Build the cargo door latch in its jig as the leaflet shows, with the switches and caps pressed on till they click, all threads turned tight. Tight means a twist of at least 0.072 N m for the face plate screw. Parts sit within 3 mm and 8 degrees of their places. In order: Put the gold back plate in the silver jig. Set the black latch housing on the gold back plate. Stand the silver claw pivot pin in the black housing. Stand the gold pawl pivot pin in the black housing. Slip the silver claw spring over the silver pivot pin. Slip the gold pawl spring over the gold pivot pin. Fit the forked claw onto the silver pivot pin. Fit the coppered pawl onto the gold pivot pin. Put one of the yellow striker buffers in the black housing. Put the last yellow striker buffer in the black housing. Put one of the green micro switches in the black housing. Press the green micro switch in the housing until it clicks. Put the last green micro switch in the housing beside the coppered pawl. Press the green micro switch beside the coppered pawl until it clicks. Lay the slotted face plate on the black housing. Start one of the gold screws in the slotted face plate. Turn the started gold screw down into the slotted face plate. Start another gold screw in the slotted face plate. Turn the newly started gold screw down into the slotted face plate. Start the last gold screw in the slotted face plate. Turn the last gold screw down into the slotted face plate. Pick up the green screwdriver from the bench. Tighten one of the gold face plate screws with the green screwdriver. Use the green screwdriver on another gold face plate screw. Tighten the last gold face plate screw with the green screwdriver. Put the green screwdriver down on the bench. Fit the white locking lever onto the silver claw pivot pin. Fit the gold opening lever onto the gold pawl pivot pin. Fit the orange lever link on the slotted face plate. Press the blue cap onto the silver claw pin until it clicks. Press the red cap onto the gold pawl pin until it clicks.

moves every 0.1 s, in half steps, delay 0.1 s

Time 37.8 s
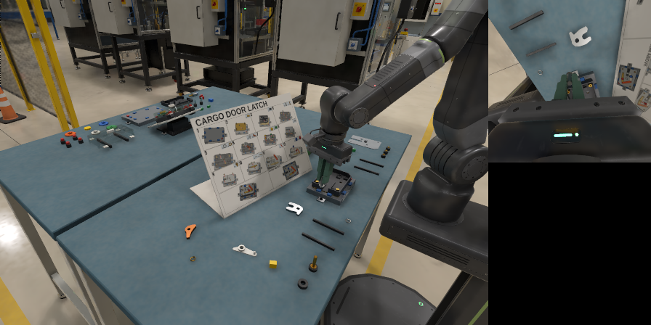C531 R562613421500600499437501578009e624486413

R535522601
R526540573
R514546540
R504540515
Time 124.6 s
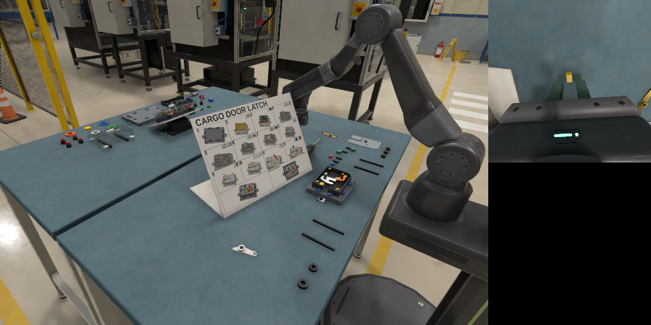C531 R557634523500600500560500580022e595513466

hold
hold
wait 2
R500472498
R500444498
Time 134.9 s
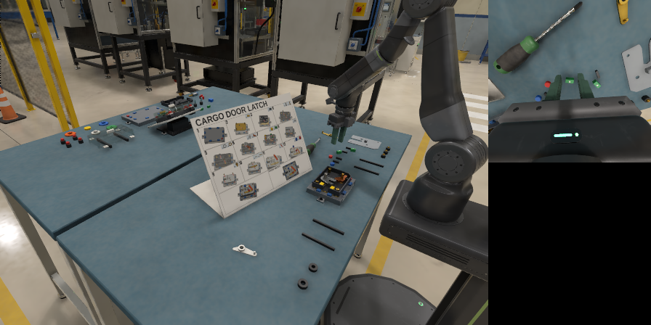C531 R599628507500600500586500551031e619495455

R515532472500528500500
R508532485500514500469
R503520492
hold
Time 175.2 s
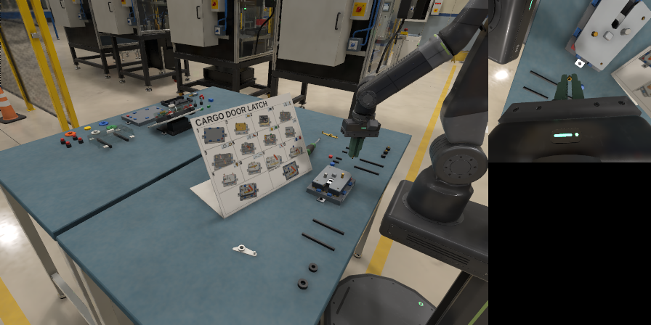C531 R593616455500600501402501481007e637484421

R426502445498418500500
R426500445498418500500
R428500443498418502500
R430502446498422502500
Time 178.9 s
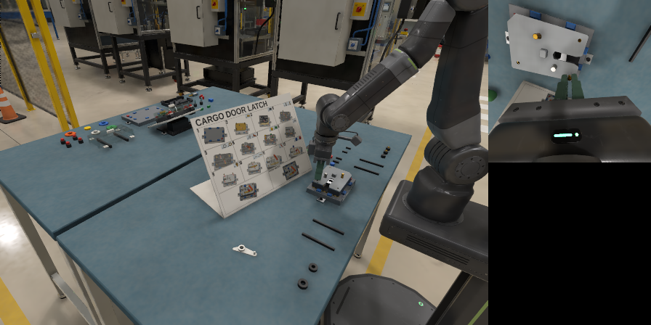C531 R562624435500600500471500404007e612490417

R502506500
R502506500
hold
R502500500
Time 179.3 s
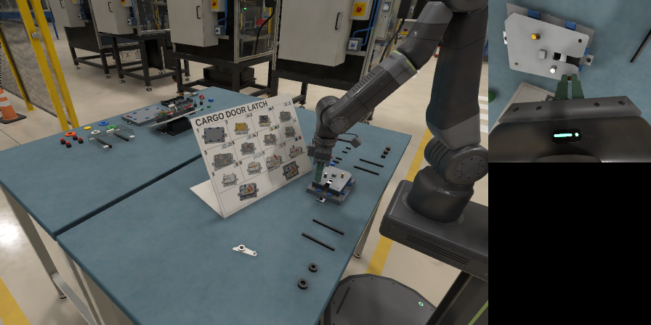C531 R563625435500600500471500404007e611490417

hold
hold
hold
hold
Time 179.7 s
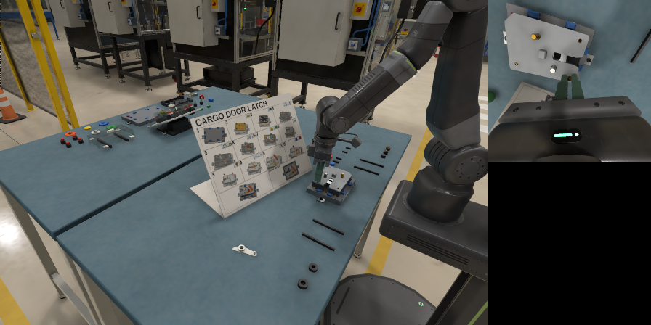C531 R563625435500600500471500404007e611490417

hold
R502500500500546500500
R502500500500592500500
R502502500500606500500
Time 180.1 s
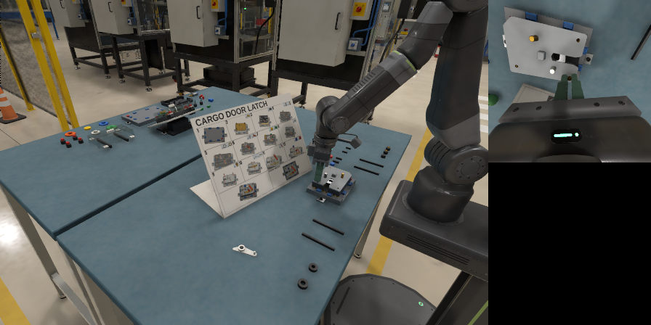C531 R563625435500600500449500414007e611490417

R502502500500608500500
R502502500500608500500
R502502500500608500500
R500502500500608500500
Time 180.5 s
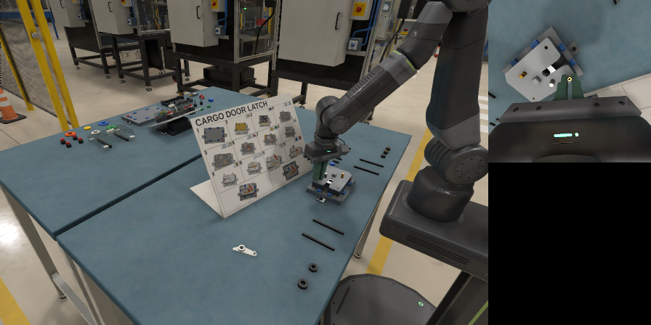C531 R563625435500600500402500479007e611490417

R500502500500608500500
R500502500500608500500
R500502500500608500500
R500502500500608500500
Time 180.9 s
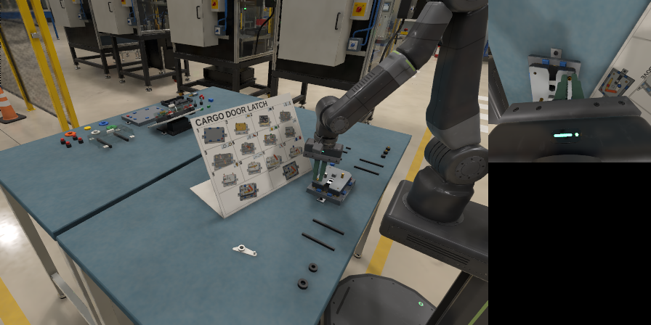C531 R563625435500600500418500557007e611490417

R500502500500608500500
R500502500500608500500
R500502500500608500500
R500502500500608500500
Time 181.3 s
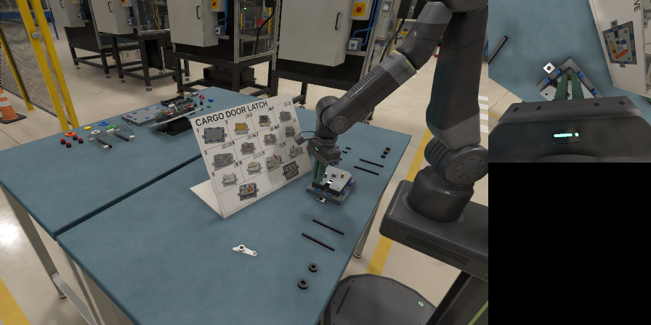C531 R563625435500600500487500599007e611490417

R500502500500608500500
R500502500500608500500
R500502500500608500500
R500502502500608500500
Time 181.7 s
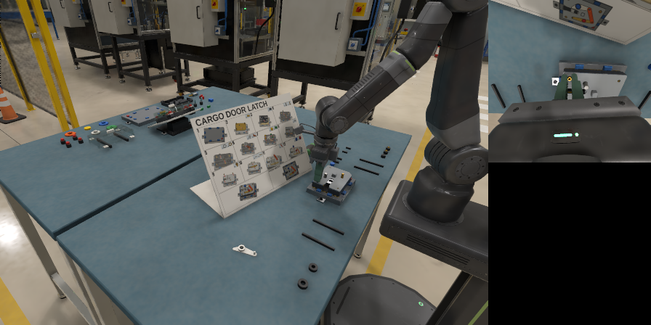C531 R563625435501600500564500577007e611490417

R502500502500608500500
R502500502502608500500
R502502500502608500500
R502502500500608502500
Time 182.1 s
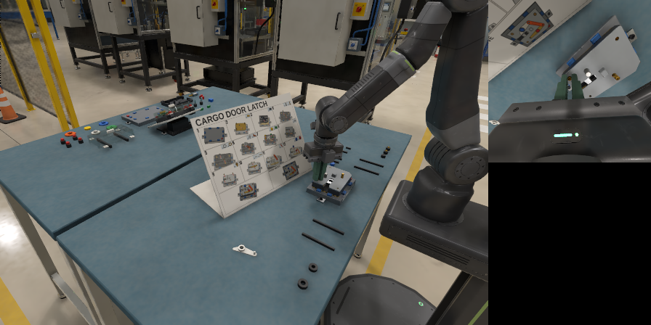C531 R563625435501600500599499515007e611490417

R502500500500610502500
R502500500500610500500
R502500500500608500500
R502500500500608500500
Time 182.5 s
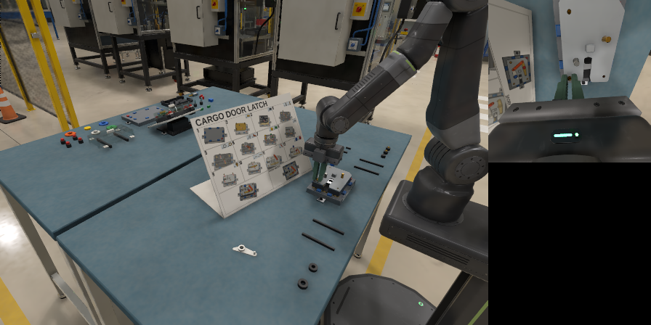C531 R563626435500600500571500429007e611490417

R502500500500600500500
R502500500500562500500
R502500500500522500500
hold
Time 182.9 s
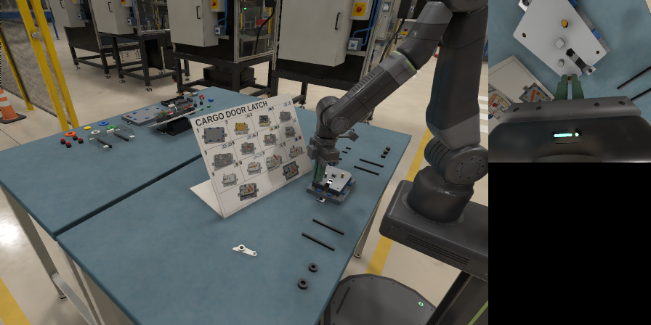C531 R563626435500600500520500402007e611490417

hold
R502500500500500500510
R502500500500500500507
hold
hold
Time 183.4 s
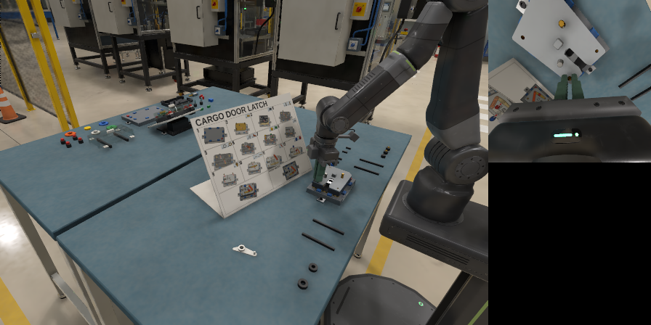C531 R563626435500600500520500402007e611490417

hold
hold
R502500500500492500500
R500498500500454500500
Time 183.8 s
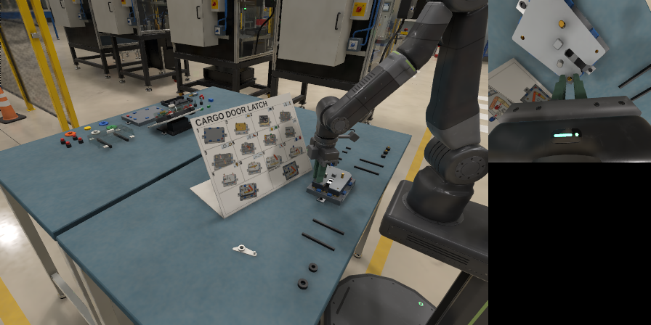C531 R563626435500600500520500402014e611490417

R500498500500412500500
R500498500500394500500
R502500500500392500500
R502500500500392500500
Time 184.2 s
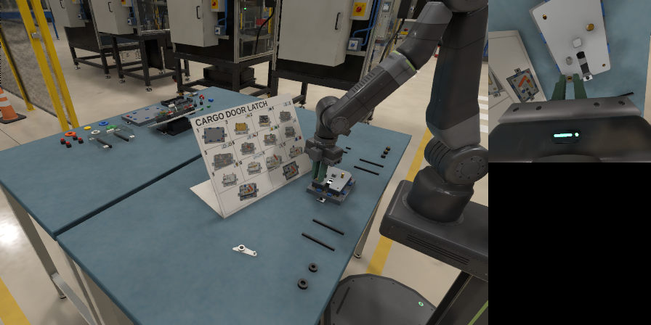C531 R562626435500600500576500435014e611490417

R502498500500390500500
R502498500500390500500
R502500500500392500500
R502500500500392500500
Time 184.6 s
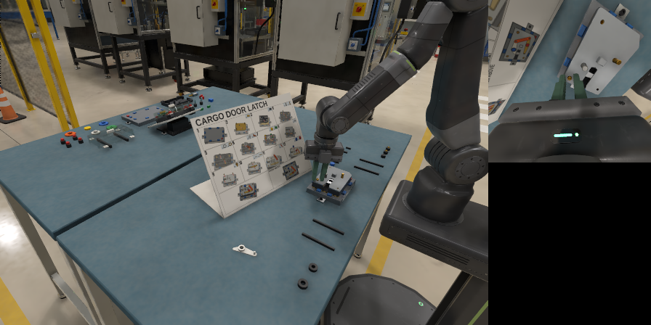C531 R563625435500600500599500512014e611490417

R500500500500390500500
R500498500500390500500
R502498502500392500500
R502500502500392500500
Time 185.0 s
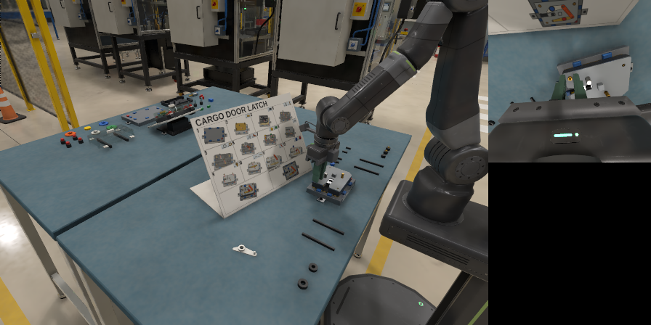C531 R562626435500600500566500575014e611490417

R502500500500392500500
R502500500500392500500
R502498500500390500500
R502498500500390500500
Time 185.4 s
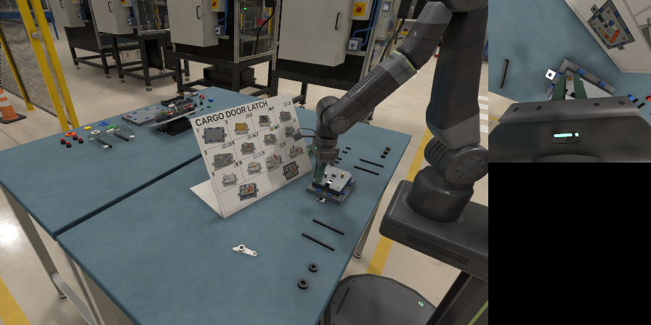C531 R563626435500600500489500599014e611490417

R500500500500392500500
R500500500500392500500
R502500500500390500500
R502498500500390500500
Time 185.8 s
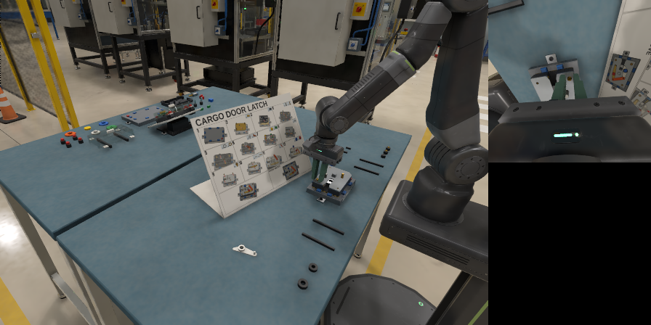C531 R562626435500600500413500550014e611490417

R502498500500392500500
R502500500500392500500
R502500500500392502500
R502500500500392502500
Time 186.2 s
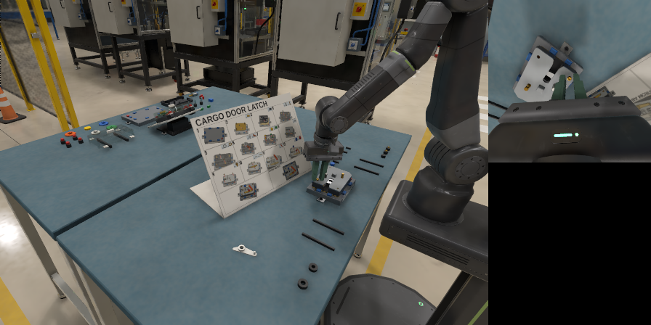C531 R563626435501600500405500470014e611490417

R502498500500390500500
R500498500500390500500
R500500500500400500500
R502500500500438500500
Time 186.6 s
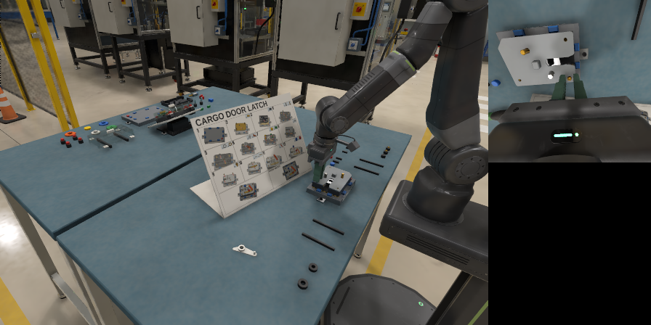C531 R562625435500600500458500409014e611490417

R502500500500478500500
hold
R502498500500500500486
hold
hold
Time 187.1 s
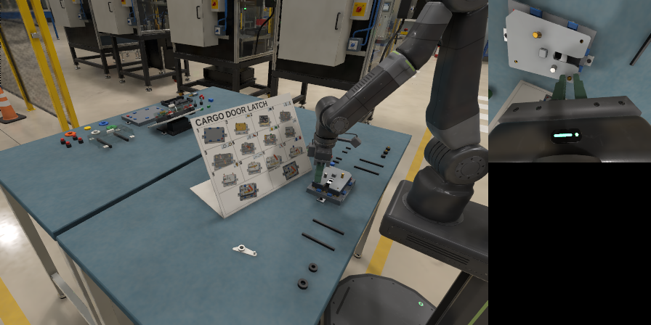C531 R563625435501600500475500403014e611490417

hold
hold
hold
R502500500500508502500
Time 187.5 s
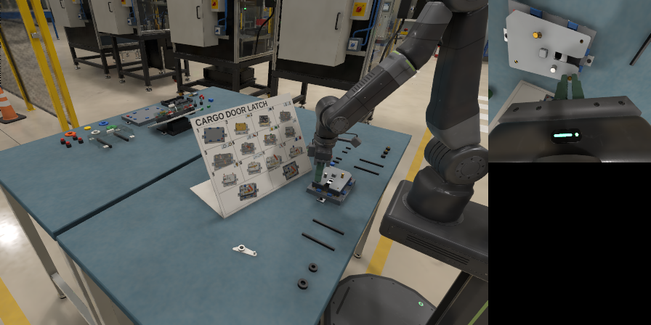C531 R563625435501600500475500403008e611490417

R502500500500546502500
R502502500500588500500
R502502500500606500500
R502502500500608500500
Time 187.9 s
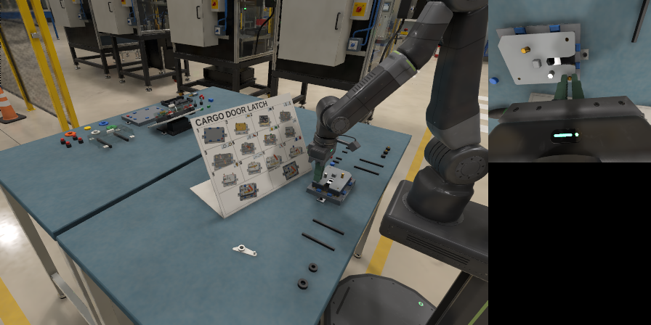C531 R563625435500600500436500424008e611490417

R502502500500608500500
R502502500500610500500
R502502500500610500500
R502502500498608500500
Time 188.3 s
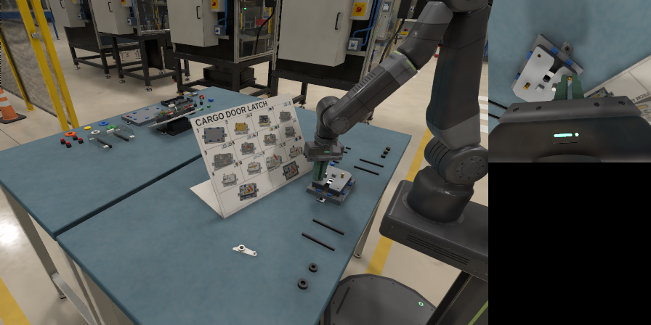C531 R563625435500600500400500507008e611490417

R502502500498608500500
R502502500500610500500
R502502500500610498500
R502502500500608498500
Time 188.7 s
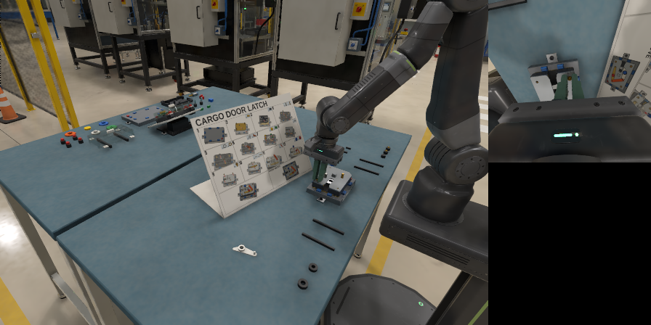C531 R562626435500600500438500578008e611490417

R502502500500608500500
R502502500500610500500
R502502500500610500500
R502502500500608500500
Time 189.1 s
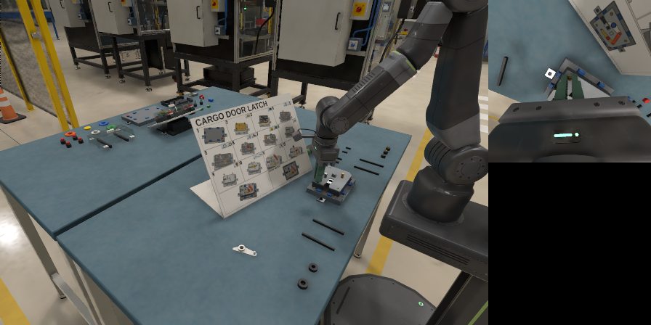C531 R562626435500600500516500599008e611490417

R502502500500608500500
R502502500500610500500
R502502500500610500500
R502502500500608500500
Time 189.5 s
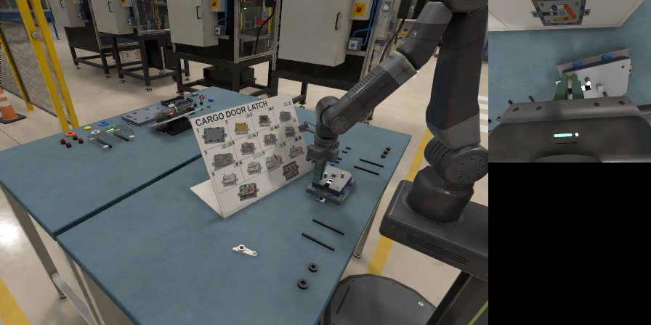C531 R563626435500600500584500554008e611490417

R502502500500608500500
R502502500500610500500
R502502500500610502500
R502502500500608502500
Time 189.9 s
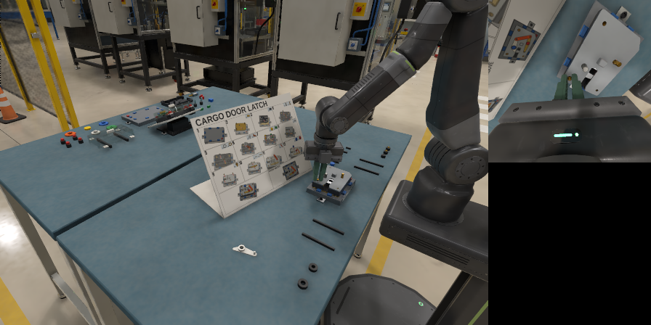C531 R563626435500600500597500475008e611490417

R502502500500608500500
R502502500500610500500
R502502500500610500500
R502502500500602500500
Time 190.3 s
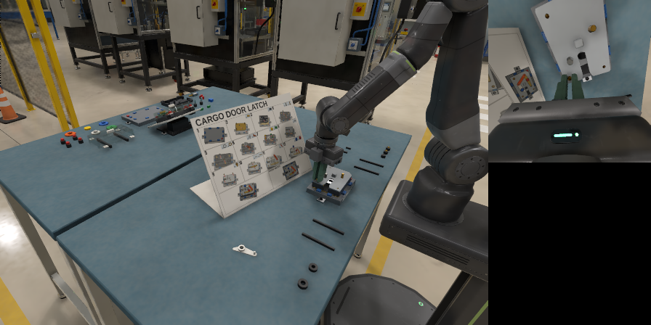C531 R563626435500600500546500411008e611490417

R502502500500562500500
R502502500500520500500
hold
R502502500500500500500
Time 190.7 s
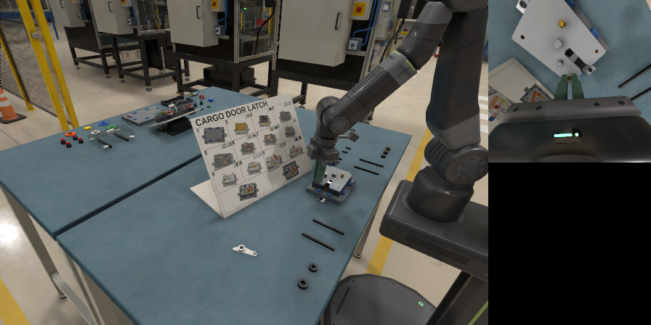C531 R563626435500600500520500402008e611490417

hold
R502500500
hold
hold
hold
R502500500500500500510
R502500500500500500506
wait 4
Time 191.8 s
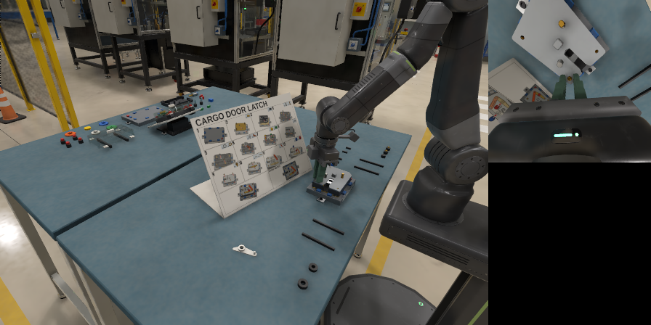C531 R563626435500600500520500402014e611490417

R500498500500498500500
R500498500500462500500
R502500500500418500500
R502500502500396500500
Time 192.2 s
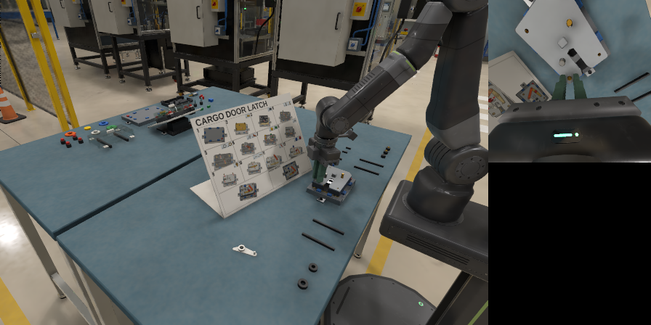C531 R563626435500600500549500413014e611490417

R502500502500392500500
R500498500500392500500
R502498500500392500500
R502500500500390500500
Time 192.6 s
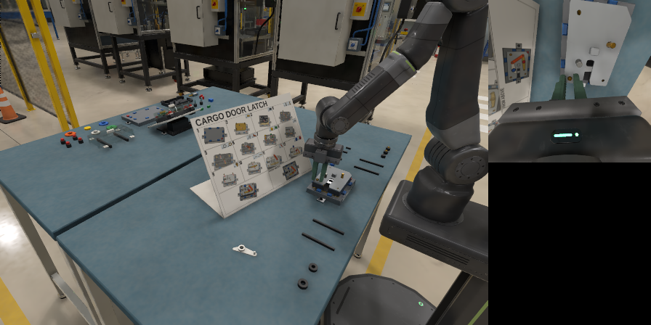C531 R562626435500600500597500477014e611490417

R502500500500390500500
R500500500500392500500
R502498500500392500500
R502498500500392500500
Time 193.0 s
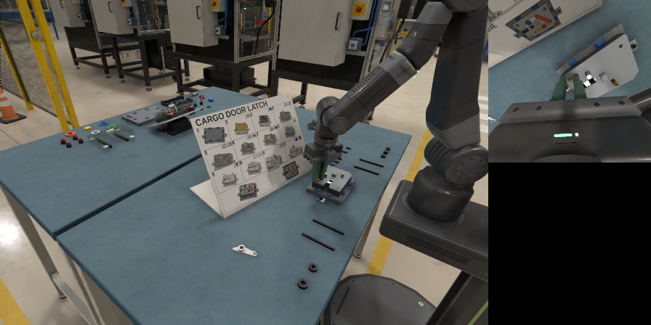C531 R562626435500600500583500556014e611490417

R502500500500392500500
R502500500500390500500
R502500500500390500500
R502498500500392500500
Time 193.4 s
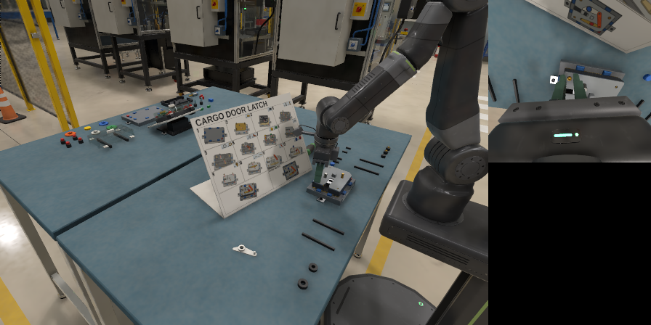C531 R563626435500600500514500599014e611490417

R500498500500392500500
R500500500500390500500
R502500500500390500500
R502500500500392500500
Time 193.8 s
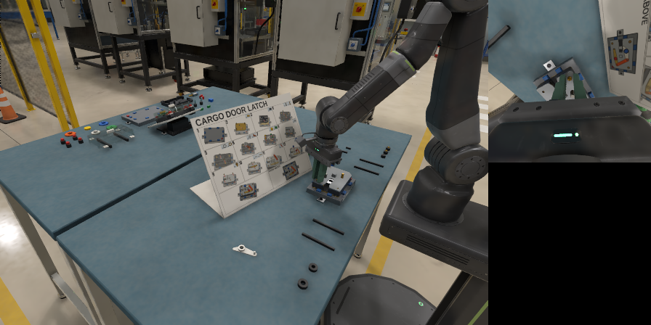C531 R562626435500600500436500577014e611490417

R502498500500392500500
R502498500500392500500
R502500500500390500500
R500500500500390502500
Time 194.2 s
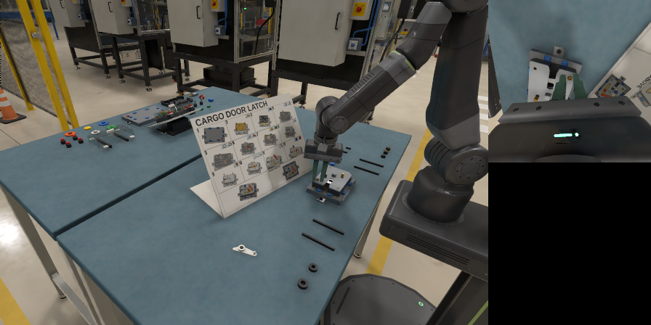C531 R563626435501600500401501515014e611490417

R500500500500392502500
R502498502500392500500
R502498502500392500500
R502500500500392500500
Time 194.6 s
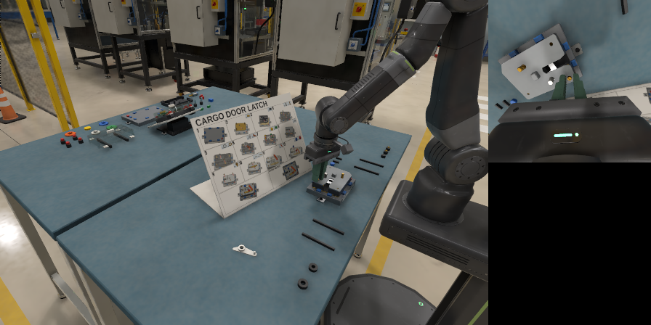C531 R562626435500600500429500429014e610490417

R502500500500394500500
R502500500500428502500
R502498500500472502500
hold
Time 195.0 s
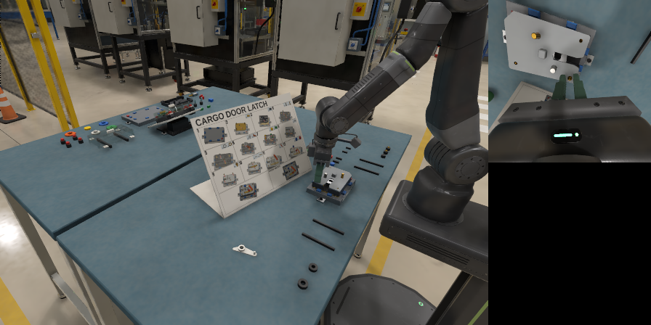C531 R563626435500600500475500403014e610490417

R500500500500500500486
R500500500
hold
hold
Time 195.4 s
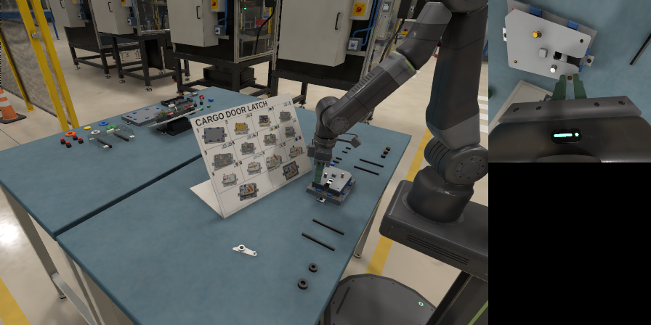C531 R562626435500600500475500403014e611490417

hold
hold
R502500500500504500500
R502500500500538500500
R502500500500580500500
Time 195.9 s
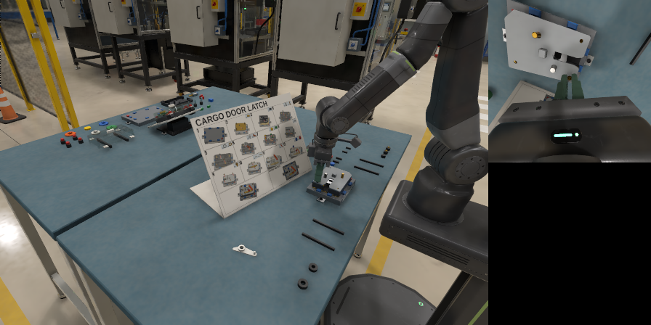C531 R562626435500600500470500405008e611490417

R502502500500602500500
R502502500500608500500
R502502500500610500500
R502502500500610500500
